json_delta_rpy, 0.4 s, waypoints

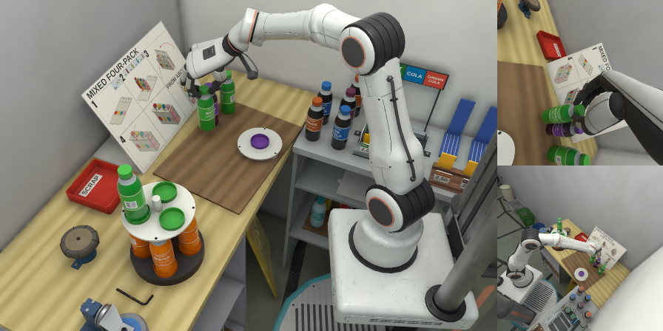R 560 -467 208, 10 -33 -94, 98 21 3, 21, tips 22 46 176, 33 89 178, 9 88 178, -14 58 81, -31 58 74. Camera 360 670 1125, 4 -67 -74, -100 -6 0

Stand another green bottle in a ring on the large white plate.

{"arm": {"position": {"x": 0.9, "y": 0.6, "z": 6.6}, "grip": 0.05, "thumb": {"thumb_x": 1.1, "thumb_y": 24.8, "thumb_z": -8.0}, "index": {"index_x": -1.7, "index_y": -11.0, "index_z": -3.2}, "middle": {"middle_x": -0.3, "middle_y": -11.9, "middle_z": -5.1}, "ring": {"ring_x": 0.2, "ring_y": 3.3, "ring_z": -2.2}, "little": {"little_x": 0.3, "little_y": 0.5, "little_z": -1.1}}}
